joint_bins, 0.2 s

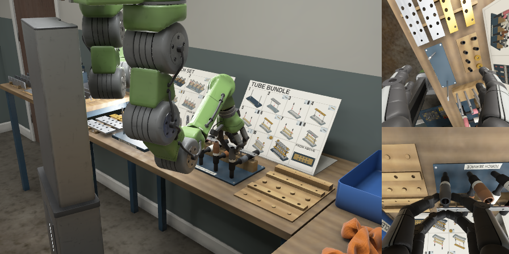R joints -34 -10 40 89 131 122 63, 472 35 975, 34 10 -94, -29 96 0, 15, tips 19 -15 146, 18 16 146, -18 5 142, -18 -4 142. L joints 61 -4 78 44 107 163 -139, 302 588 1068, 0 0 -100, 100 -9 0, 126, tips 18 74 147, 18 -74 147, -18 -74 147, -18 74 147. Torso joints 804. Base. Camera -263 -995 1529, 44 82 -35, 88 -48 0

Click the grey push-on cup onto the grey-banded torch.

128 128 125 128 131 124 131 1 128 129 127 128 127 126 128 127 126 128 129 126 128 128 128 128 128 128 128 255 128 128 128 128 128 128 128 128 128 128 128 128 128 128 128 128
